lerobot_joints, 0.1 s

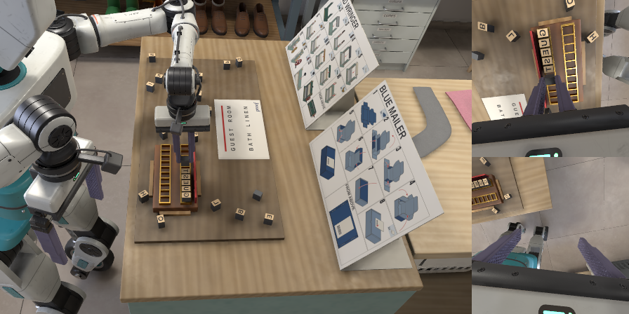R joints 142 50 -103 113 -49 103 -116, 328 -212 1177, 0 0 -100, 0 -100 0, 128. L joints 92 43 -84 117 92 -95 3, 404 157 974, 5 0 -100, -94 -33 -5, 21. Torso joints 366. Base. Camera 639 -565 1893, -9 64 -76, 96 25 10
{"right_j1.pos": 141.8, "right_j2.pos": 49.8, "right_j3.pos": -102.7, "right_j4.pos": 112.6, "right_j5.pos": -48.9, "right_j6.pos": 102.7, "right_j7.pos": -116.3, "right_grip.pos": 100, "left_j1.pos": 91.6, "left_j2.pos": 42.8, "left_j3.pos": -83.8, "left_j4.pos": 116.7, "left_j5.pos": 91.6, "left_j6.pos": -95.4, "left_j7.pos": 3.4, "left_grip.pos": 17, "t1.pos": 366.2, "forward.pos": 0.0, "left.pos": 0.0, "turn_left.pos": 0.0}

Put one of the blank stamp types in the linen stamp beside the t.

{"right_j1.pos": 141.8, "right_j2.pos": 49.8, "right_j3.pos": -102.7, "right_j4.pos": 112.5, "right_j5.pos": -48.9, "right_j6.pos": 102.7, "right_j7.pos": -116.3, "right_grip.pos": 100, "left_j1.pos": 90.0, "left_j2.pos": 43.2, "left_j3.pos": -84.7, "left_j4.pos": 117.0, "left_j5.pos": 89.7, "left_j6.pos": -94.2, "left_j7.pos": 3.1, "left_grip.pos": 14, "t1.pos": 366.1, "forward.pos": -0.1, "left.pos": -0.1, "turn_left.pos": 0.0}
